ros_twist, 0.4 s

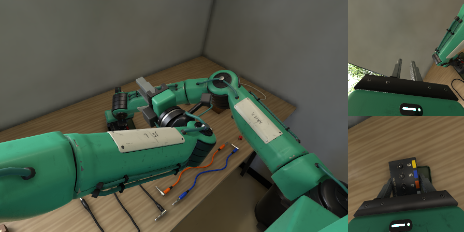R 822 -268 31, 45 -18 -87, -37 -93 1, 72. L 554 -164 416, 97 -23 4, -2 -24 -97, 24. Camera 224 149 735, 43 -61 -67, -75 -65 12

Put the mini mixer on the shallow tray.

right_twist: {linear: {x: -0.006, y: 0.002, z: 0.031}, angular: {x: 0.02, y: -0.01, z: -0.03}}
right_gripper: {position: 0.062}
left_twist: {linear: {x: 0.002, y: 0.000, z: -0.001}, angular: {x: 0.00, y: 0.00, z: 0.00}}
left_gripper: {position: 0.024}
